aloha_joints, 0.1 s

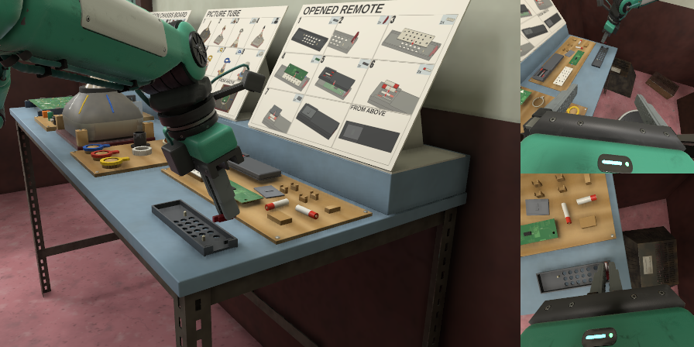R joints 89 62 -104 109 -110 62 45, 610 -335 61, 35 4 -94, 14 -99 1, 8. L joints 34 35 -21 144 -106 84 2, 411 81 243, 29 -76 -58, -94 -33 -4, 110. Torso joints 552. Camera 397 -886 292, 41 86 -30, 90 -43 0
[0.591, 0.612, -0.364, 2.511, -1.853, 1.474, 0.028, 1.00, 1.560, 1.077, -1.810, 1.894, -1.926, 1.077, 0.787, 0.07, 0.552]

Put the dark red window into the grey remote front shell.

[0.591, 0.612, -0.364, 2.511, -1.853, 1.474, 0.027, 1.00, 1.533, 1.091, -1.818, 1.907, -1.955, 1.051, 0.791, 0.04, 0.552]
